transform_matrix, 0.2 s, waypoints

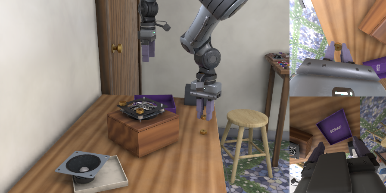R 548 -58 244, 0 0 -100, 0 -100 0, 94. L 271 229 101, -1 0 -100, 94 -33 -1, 23. Base. Camera 219 1211 508, 25 -91 -33, -97 -26 -2
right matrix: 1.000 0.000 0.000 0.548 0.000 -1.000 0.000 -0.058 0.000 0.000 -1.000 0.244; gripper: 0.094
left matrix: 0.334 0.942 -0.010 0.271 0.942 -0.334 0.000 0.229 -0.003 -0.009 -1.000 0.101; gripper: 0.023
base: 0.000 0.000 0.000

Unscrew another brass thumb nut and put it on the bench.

left matrix: 0.695 0.719 -0.003 0.271 0.719 -0.695 -0.004 0.228 -0.005 0.000 -1.000 0.069; gripper: 0.000
